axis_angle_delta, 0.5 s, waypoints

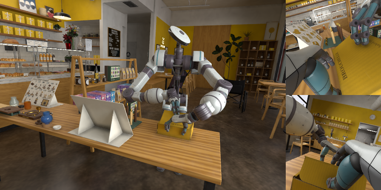R 622 48 131, 54 29 -79, 84 -16 52, 46, tips 21 26 153, 30 90 155, 6 96 155. L 770 45 60, -33 -15 -93, 6 98 -18, 80, tips 21 -7 153, 30 -108 154, 5 -108 154. Base. Camera 1881 58 530, -95 -22 -21, -23 97 4

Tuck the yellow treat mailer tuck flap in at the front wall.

right position: -0.1 0.1 -1.0; rotation: 0.16 0.99 0.01 22.6; gripper: 3.0; thumb: 0.0 0.0 0.0; index: -0.1 -0.3 0.0; middle: 0.0 -1.7 -0.3
left position: 0.1 0.0 -0.1; rotation: 0.08 0.57 0.82 0.2; gripper: 7.9; thumb: 0.3 -0.1 0.1; index: 0.0 0.0 0.0; middle: 0.0 0.0 0.0
